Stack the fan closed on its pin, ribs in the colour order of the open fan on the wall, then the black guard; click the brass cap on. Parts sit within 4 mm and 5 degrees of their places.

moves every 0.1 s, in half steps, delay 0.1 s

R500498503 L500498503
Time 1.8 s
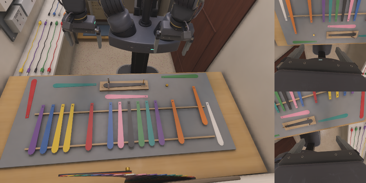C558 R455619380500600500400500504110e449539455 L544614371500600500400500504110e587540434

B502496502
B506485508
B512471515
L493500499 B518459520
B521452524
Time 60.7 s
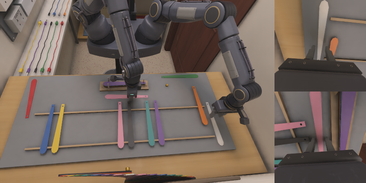C558 R506681354500600500495500600020e483561398 L613673326500600500400499492035e587581392

hold
R497498500
R497492500500500500494
R496480502
R497462503
R499448504
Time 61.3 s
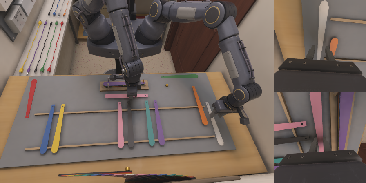C558 R506675354500600500495500600019e482559400 L613673326500600500400500492035e587581392

R497438513
R493436525500498500500
R489448545500496500500
R485464563500496500500
R484484561500496500500
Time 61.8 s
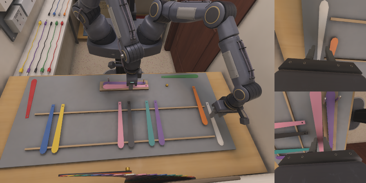C558 R504662363500600500493500600019e475548412 L613673326499600500400499492035e587581392

R485500550
R490506531
R495506516
R498504506
hold
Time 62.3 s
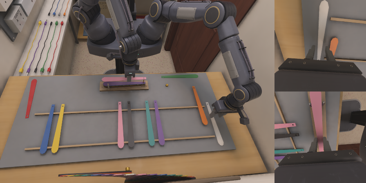C558 R503663371500600500492500600019e474546415 L613673326499600500400499492035e587581392

R499500502
hold
L497500500
R499502502 L497506500
R499504502 L497512503
R499504502 L497518503
R499506502 L499524502500502500500
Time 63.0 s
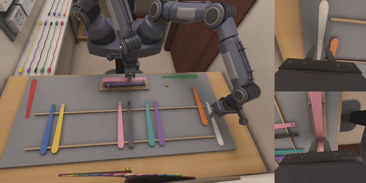C558 R503664371500600500492500600019e475547415 L613676326499600500400499492035e587583392

R499508502 L499524502
R499510502 L499516502
R497516503 L497508503
R497522503 L499504502
R499526502
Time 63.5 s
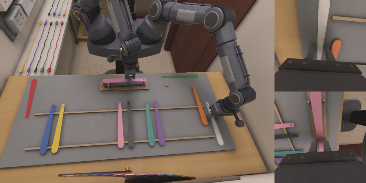C558 R503668371500600500492500600019e477548413 L613681326499600500400499493035e588585391

R499524502 L499500502
R499518502
R499510502
hold
hold
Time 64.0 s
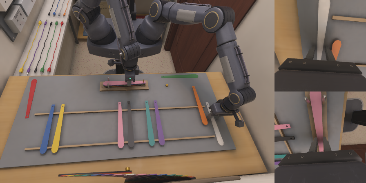C558 R503673371500600500492500600019e479551410 L613681326500600500400500493035e587585391

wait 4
R497500500500500500516 L499500502500500500479
hold
hold
R499498502
hold
hold
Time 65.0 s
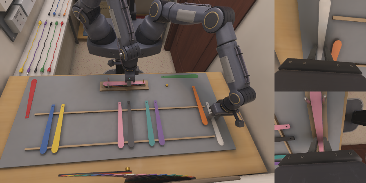C558 R503673371500600500492500600035e479551410 L613681326500600500400500493019e588585391

hold
L496500502500500500493
R499494502 L496496502500500500504
R499486502 L496488502
R499472502e484488507 L495472503500502500500
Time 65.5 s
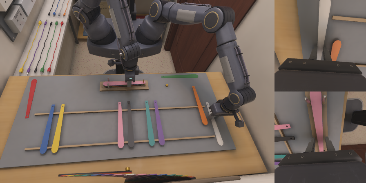C558 R503671371500600500492500600035e478550411 L613679326500600500400500493019e587585391

R497458500498498499500 L491454505500504500500
R495454493500492500500 L477440510498508499500
R494460485500486500500 L458432517500516500500
R494472472500476500500 L435436527500526500500
R493488461500466500500 L411452536500534500500
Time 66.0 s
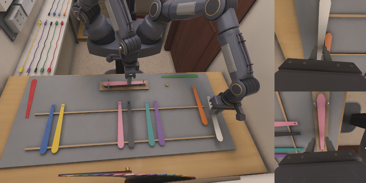C558 R502662367500600500481500598035e472546413 L604665329500600500400500505019e584571397

R489496450500456500500 L396470542500540500500
R488498442500448500500 L387484545501546498500
R487500436500444500500 L383494547500548500500
R487500436500446500500 L384498548502546501500
R487498436498446499500 L384498548502546501500
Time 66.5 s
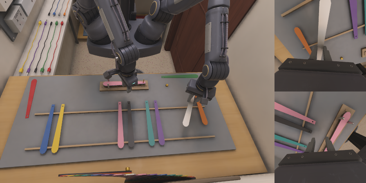C558 R499661351500600500438499578035e467552400 L574661342500600500411500546019e576557406

R488498439498444499500 L384498545500546500500e479480514
R488498439500444500500 L385498546500546500500
R489500437500444500500 L387498548500546500500
R489500434498444499500 L383498547502546501500
R487500436498444499500 L384498548502546501500
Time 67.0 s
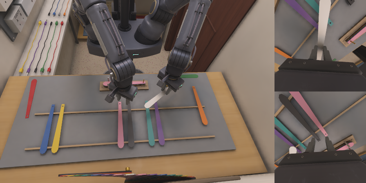C558 R496661332500600500406500535035e461560389 L542661354500600500440500580019e568552409

R490506443500448500500 L385498546500546500500
R490520448500454500500 L384498548500546500500
R493534458497462500500 L391500546500542500500
R494544469497472500500 L400500540500540500500
R495544481500482500500 L416500535502534501500
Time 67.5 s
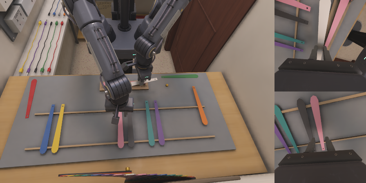C558 R494670319500600500400500495035e460571379 L510661367501600500481500598019e556551406

R498532490500490500500 L436504528502526501500
R501516498 L461508517499516502500
L481508511
L493506505500502500500
hold
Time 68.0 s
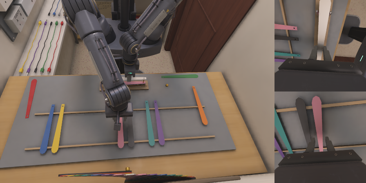C558 R494673318500600500400500492035e460574377 L502663371500600500492500600019e551552403

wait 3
R499498502
L502500501
L503500503
hold
hold
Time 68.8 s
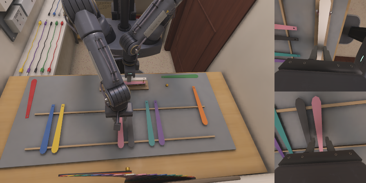C558 R493673318500600500400500492035e460574377 L503663371500600500492500600019e551552403

hold
R500504503 L499500502
R502510501 L499504502500498500500
R502516501 L500506503
R500518503 L500506503
R500516503 L500508503
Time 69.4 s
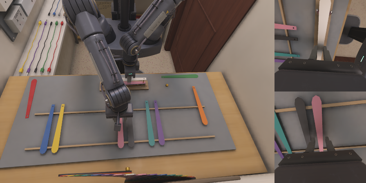C558 R494676318500600500400500492035e461576376 L503664371500600500491500600019e550552403

R499512502 L499510502
R499506502 L499516502
R499504502 L502520501
L502522501
L500522503
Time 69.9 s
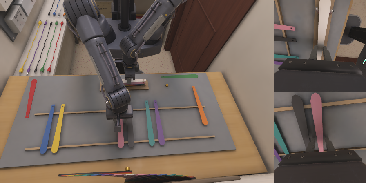C558 R494679318500600500400500492035e461577375 L503669371500600500491500600019e549555400

L499516502
L499510502
hold
hold
hold
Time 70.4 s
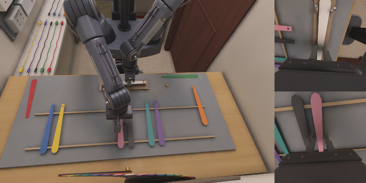C558 R494679318500600500400500492035e461577375 L503672371500600500491500600019e547556399

hold
hold
R500498503
hold
hold
R502498501500500500480 L502500501500500500516
hold
hold
L499498502
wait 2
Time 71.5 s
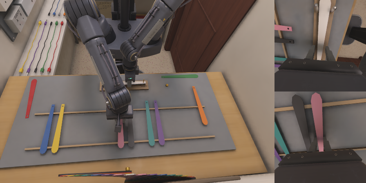C558 R494678318500600500400500492020e461577375 L503672371500600500491500600035e548556399

R499498502500500500493
R499490502500500500504 L500492503
R500480503 L500482503
R500462503 L502468501500498500500
R500448503 L506458499
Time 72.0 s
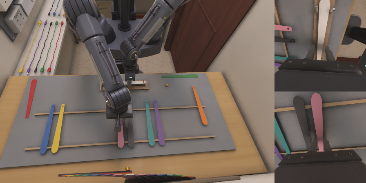C558 R494674318500600500400500492020e461575376 L503669371500600500490500600035e549554401

R498440506500502500500 L518458494500492500500
R492442509500506500500 L533466485500482500500
R484458520500518500500 L550478476500470500500
R476476532500528500500 L565492468500462500500
R471488546500540500500 L574496457500454500500
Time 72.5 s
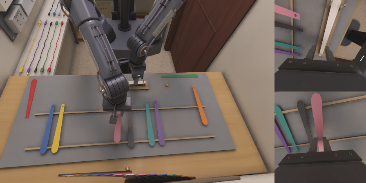C558 R491662322500600500400500504020e457566382 L514661365500600500470500595035e556551406

R468494556500550500500 L579498450500448500500
R471498564500556500500 L574500449500446500500
R477500569500560500500 L570500446498444499500
R487500570500560500500 L558498444498444499500
R498498573500560500500 L551498443500442500500
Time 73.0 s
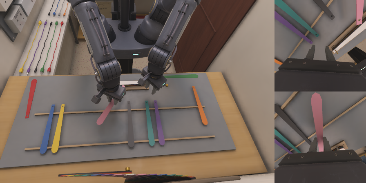C558 R484662339500600499416500555020e456554394 L533661350500600500426500567035e561553404

R508498573500560500500 L540500445500444500500
R516498572501560498500 L532500444498446499500
R528498574501562498500 L524502442498444499500
R535498572502558501500 L514504444500446500500
R540500568502554501500 L506516448500452500500
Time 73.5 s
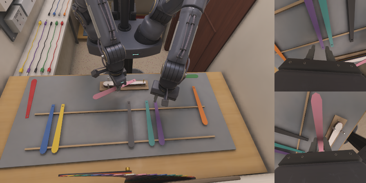C558 R490662358500600500459500591020e463547407 L541662334500600500402500520035e559559396

R544500564500550500500 L501530454498458499500
R537502550500538500500 L496540466498468499500
R527506537500528500500 L496542476500476500500
R518508522500516500500 L496534486499486502500
R507508511500506500500 L498520496
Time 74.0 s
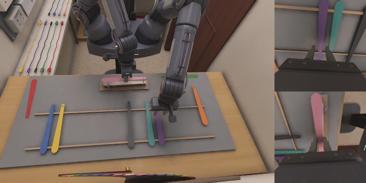C558 R499663370500600500491500600020e472545415 L541672325500600500400500492035e554568388

L499508502
R499500502
hold
hold
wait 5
R499502502 L497502503
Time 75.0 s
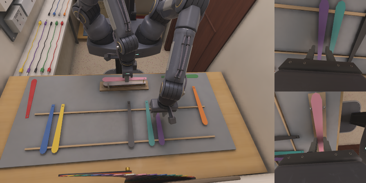C558 R500664370500600500491500600020e472546414 L541673325499600500400499492035e554569387

R499504502 L497508503
R499506502 L499516502
R499506502 L499518502
R499508502 L499514502
R500510503 L499512502
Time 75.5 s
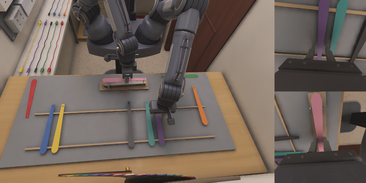C558 R500666370500600500491500600020e473547413 L540677325499600500400499492035e554571386

R500514503 L499508502
R499518502 L499504502
R499520502
R500518503
R500514503
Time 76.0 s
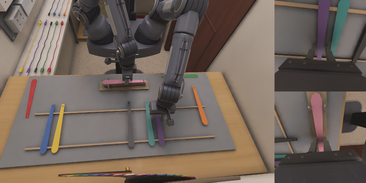C558 R500671370500600500491500600020e476549411 L540679325500600500400500492035e554572385

R499508502
hold
R499500502
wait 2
R499498502500500500515 L499498502500498500479
hold
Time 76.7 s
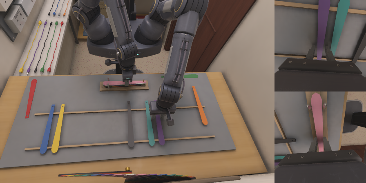C558 R500672370500600500491500600020e476549410 L540679325499600500400499491035e554572385

hold
hold
hold
hold
L500496503498500499493
R499492502 L500490503498500499504
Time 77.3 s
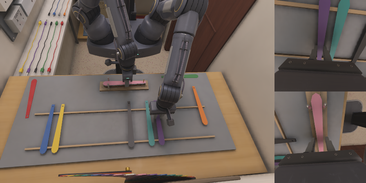C558 R500672370500600500491500600035e476549410 L541678325500600500400500491019e554571386

R499480502 L499480502500502500500
R497464500 L496464505
R491456498500498500500 L494448508500506500500
R476460488500488500500 L487440516501514498500
R460470476500480500500 L480444525501522498500
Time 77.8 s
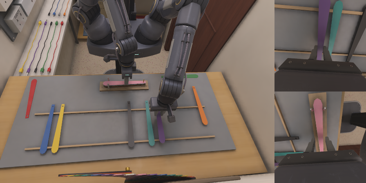C558 R497663369500600500487500599035e471545414 L539668326500600500400500497019e554565390

R439484461500470500500 L470460535500532500500
R418494449500458500500 L462472544500542500500
R404498441500452500500 L459486551500550500500
R398498435500448500500 L453496555500552500500
R395500433500446500500 L453500558500554500500
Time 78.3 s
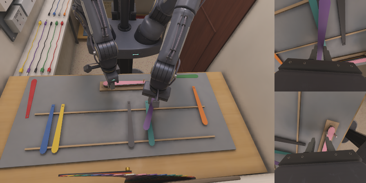C558 R475661355500600500450500587035e454546405 L529662338500600500407500537019e554557398

R393500435500446500500 L453498558500554500500
R392498433500444500500 L453498558500556500500
R395498433497444500500 L453498558501554498500
R395500433497444500500 L453498558501554498500
R396500434500446500500 L455500556502554501500
